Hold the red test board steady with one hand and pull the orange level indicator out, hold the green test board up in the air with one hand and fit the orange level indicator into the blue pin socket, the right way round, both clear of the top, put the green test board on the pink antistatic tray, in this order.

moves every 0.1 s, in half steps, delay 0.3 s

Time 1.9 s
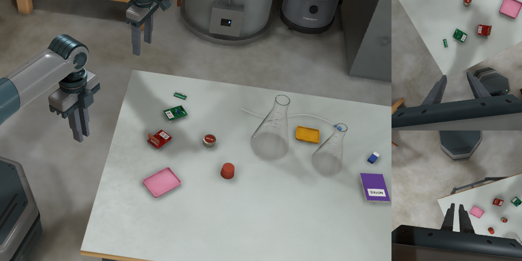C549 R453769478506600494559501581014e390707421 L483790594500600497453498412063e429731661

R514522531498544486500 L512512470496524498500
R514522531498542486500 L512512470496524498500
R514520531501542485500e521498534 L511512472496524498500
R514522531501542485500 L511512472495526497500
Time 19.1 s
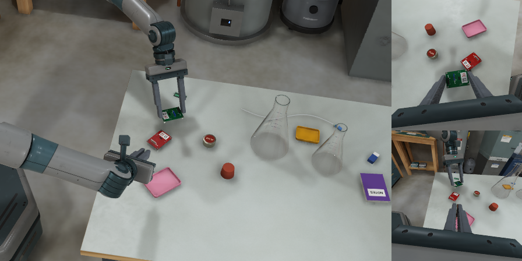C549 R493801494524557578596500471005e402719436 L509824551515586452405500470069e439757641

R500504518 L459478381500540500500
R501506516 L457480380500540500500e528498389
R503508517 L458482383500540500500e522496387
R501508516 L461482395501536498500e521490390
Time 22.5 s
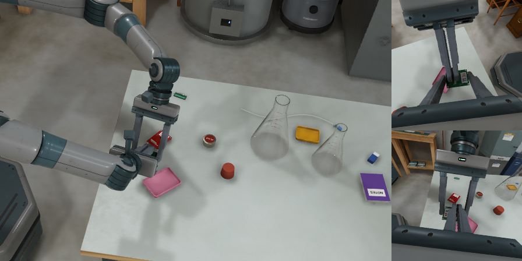C549 R495807503524557578596500471005e405723442 L493815501485586452404500529069e449755600

R496514500
R496516500500500500500
R498518499
R498520499
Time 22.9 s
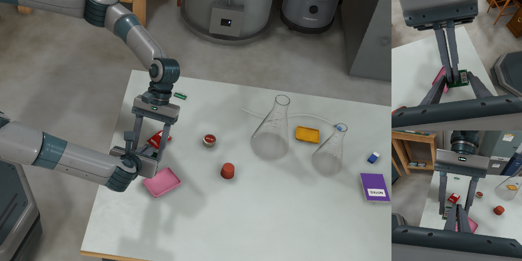C549 R495808503524557579596499471005e405725441 L493816501485587452404500529069e449756600

R496520500
R496518500
hold
hold
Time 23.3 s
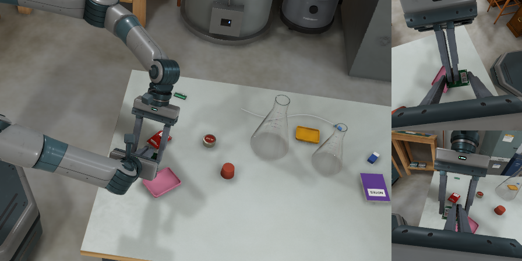C549 R495810503524556579596500471005e406726441 L493816501485587453404500529069e449756600

hold
hold
R496508498
R496504500
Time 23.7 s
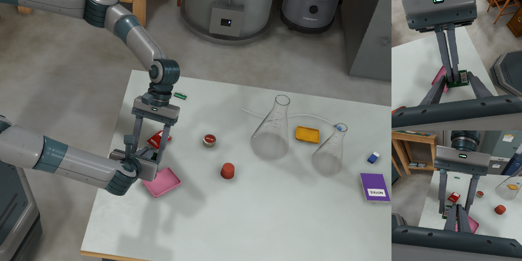C549 R495810503524556579596500471005e406727441 L493816501485587453404500529069e449756600

R496498500
R497494501
R497494501
R497492501
R497492501
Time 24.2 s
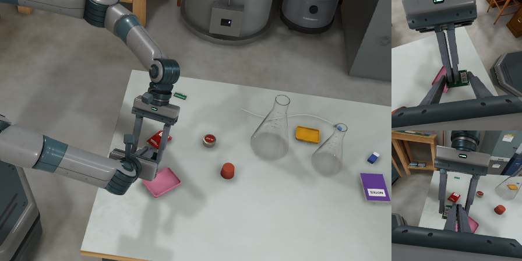C549 R495810503524556579596500471005e406726441 L493816501485587452404500529069e449756600

hold
hold
hold
R497498501 L497500501497500501500
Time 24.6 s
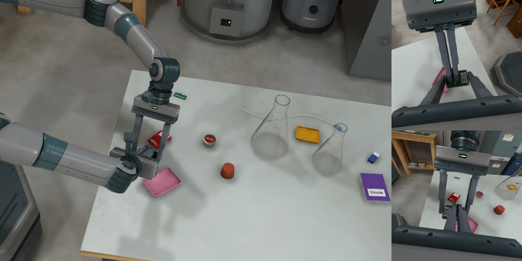C549 R495809503524557578596500471005e405725441 L493815501485586452404500530069e449755600

R496500500 L497500501490500502500
L498500499485500504500
R496502500503500499500 L497498501484500506500
R496502500 L498498499487500505500
R497506501
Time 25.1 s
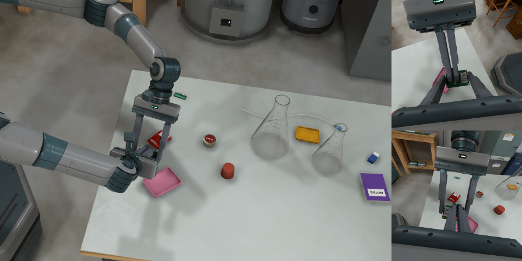C549 R495809503524557578596499471005e405725442 L493815501484584448405500530069e448758602

R497508501
R496510503
R496510503
R496510503
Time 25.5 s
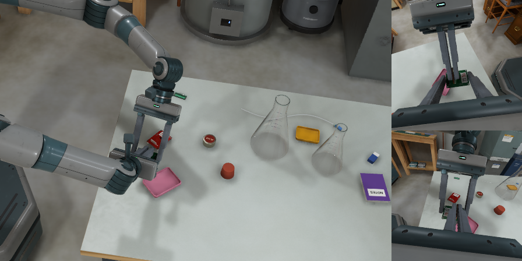C549 R495810503524556579596500471005e405726441 L493815501482580443405500530069e448760603

hold
R496508500
R496508500
R496510500
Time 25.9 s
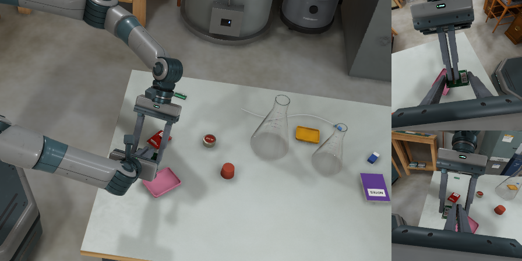C549 R495810503524556579596500471005e406727441 L493816501482581443405500530069e448760603

hold
R496510503
R496510503 L497490501
R496512503
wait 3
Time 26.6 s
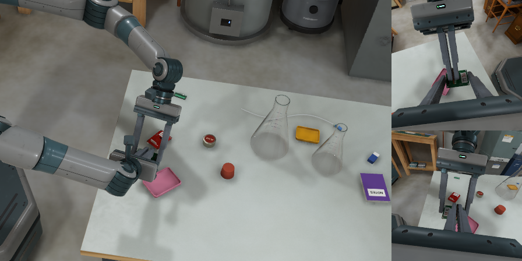C549 R495811503524556579596500471005e406727441 L493816501482581444404500530069e448760603

hold
R496506500
R496500500
R496496500
R496494500
R496494500
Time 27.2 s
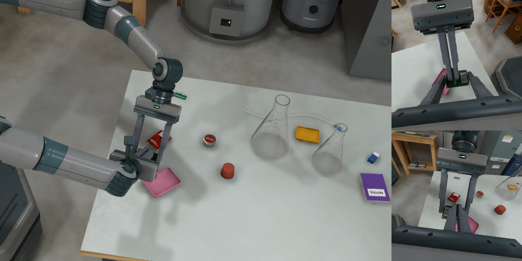C549 R495811503524556580596500471005e406728441 L493816501482581444404500530069e448760603

R496492500
hold
hold
hold
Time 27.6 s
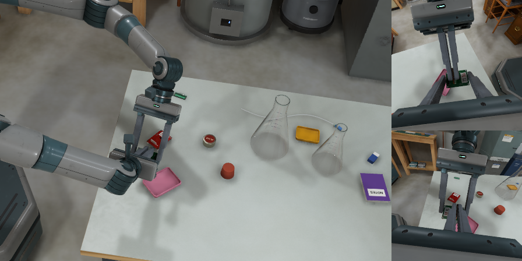C549 R495810503524556579596500471005e405726441 L493815501482580443405500530069e448760604

R496496500500500500510
R496496500500500500508
hold
hold
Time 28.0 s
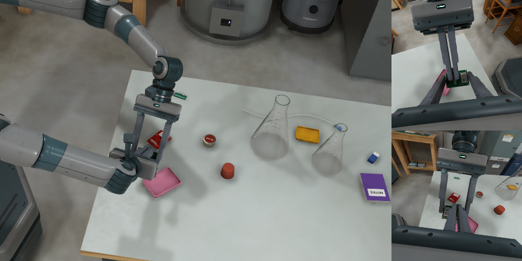C549 R495809503524556579596499471014e405725441 L493815501482580443405500530069e448760604

R498496499
R497488496
R494476490
R491460482
R490450475 L498498499500498500500
R490454475 L503498499500492500500
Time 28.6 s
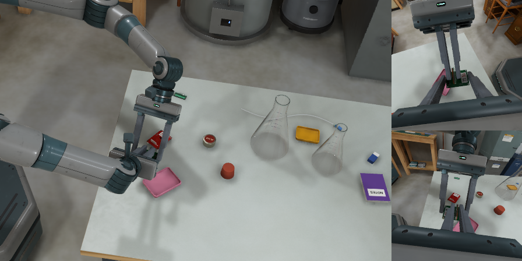C549 R494808503524556579596500471013e405724441 L493815501482580443405500530069e448760604

R491466478 L509500500500482500500
R489474473 L518504495499472502500
R486476465e490496480 L524508487497462501500
R482476458e486496473 L526512481497456501500
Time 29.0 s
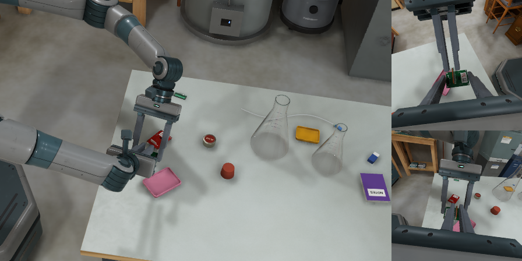C549 R493801499525556579596499471013e403718438 L493815501484580442404500527069e448760605

R481478456e486498473 L527512480499454502500e499498502
R481478456e487498476 L525514479499454502500
R482482454e489502477 L525516479499454502500
R482484454e487504476 L522522482500454500500
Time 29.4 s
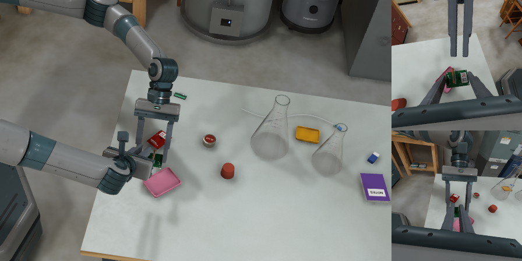C549 R491797492525556579596499471013e399715433 L498817499497580439400499504069e447761607

R480486453 L519522483500454500500
R480486453 L517526483497454501500
R480488453500498500540 L515528487497456501500
R482488458500498500540 L509528491499460502500
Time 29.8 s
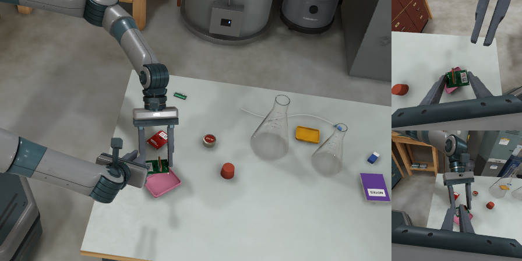C549 R488794484525556579596499471013e396713427 L503821495513580441403498475069e448760607

R484490464500500500525 L505526494499464502500
R489492473 L502520496499472502500
R490496480 L498514499500480500500
L499506502500488500500
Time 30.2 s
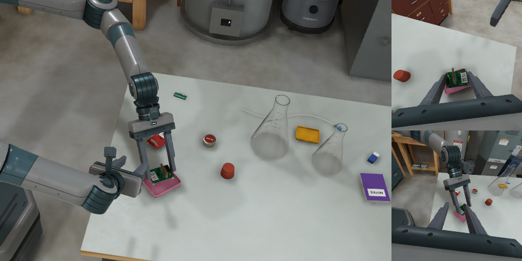C549 R486792477524556579596500471053e394713424 L505826493526579445412497453069e447762605

R495498496 L499502502
hold
hold
L497498501
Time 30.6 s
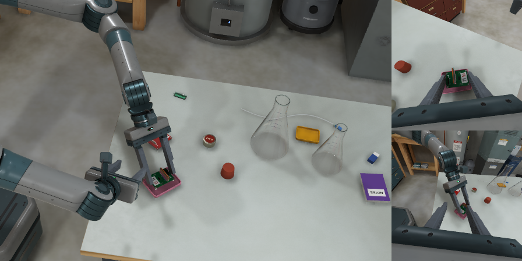C549 R484791472525556579596499471059e392712422 L506829492533579449419496441069e447763603

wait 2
L497506501
L497512501
L497516501
L499514502
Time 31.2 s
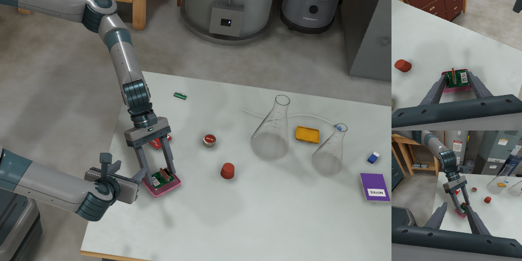C549 R484791472524556579596500471059e392712422 L506829492533579449420496440069e447764603

L499512502
L497508501
hold
hold
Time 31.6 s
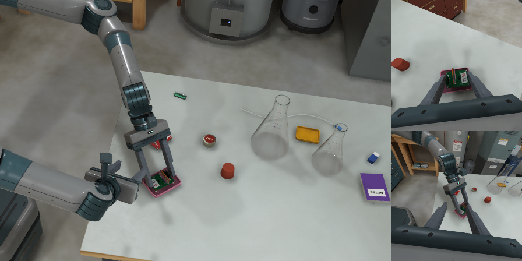C549 R484791472524556579596500471059e392712422 L506832493533579449420496441069e447765603

hold
L500498500500500500510
L500498500500500500507
hold
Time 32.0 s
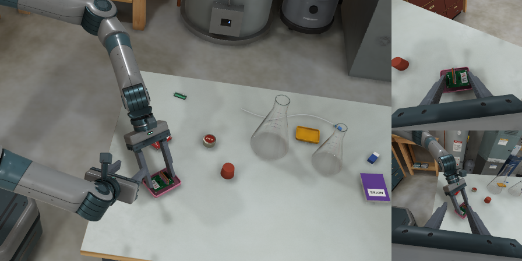C549 R484791472524556579596500471059e392712422 L506833493534579449420496440069e446766603

L497490501e503490495
L496478503
L491458509
L487440518
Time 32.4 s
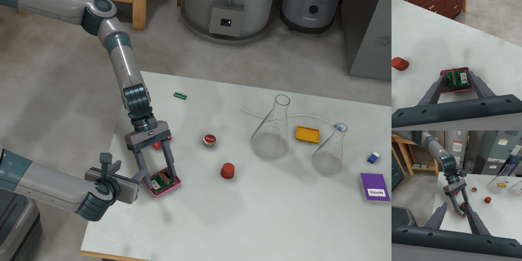C549 R484792472524556579596500471059e392712422 L506833492533579449420496440076e446766602

L484416525
L479400530500500500524
L477404529
L480418524e504452529
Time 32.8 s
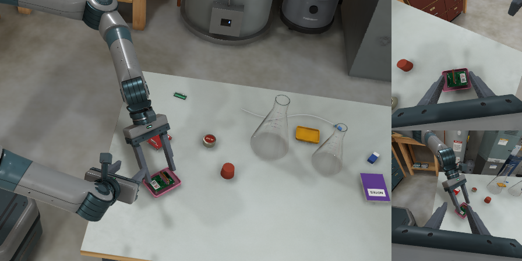C549 R484792472524556579596500471059e392712422 L505826494534579449420496440076e447762605

L488448516e503472512
Le502488501
hold
hold
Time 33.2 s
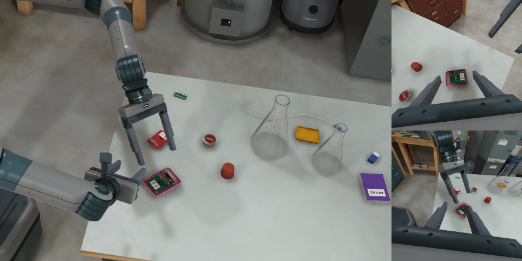C549 R484791472524556579596500471059e392712422 L501810499534579449420496440100e448754612

hold
hold
hold
hold
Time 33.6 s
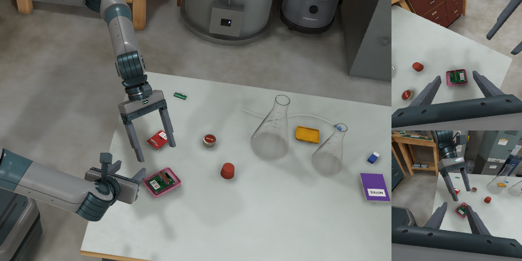C549 R484792472524556579596500471059e392712422 L501808499534579449420496440100e448752613

hold
hold
hold
hold
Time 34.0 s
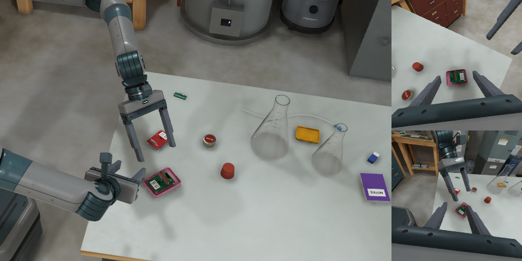C549 R484791472524556579596500471059e392712422 L501808499534579449420496440100e448752613

hold
hold
hold
hold
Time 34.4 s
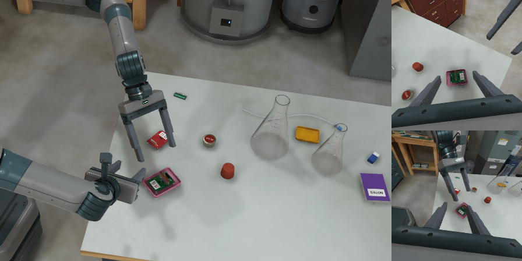C549 R484791472524556579596500471059e392712422 L501808499534579449420496440100e448752613

done
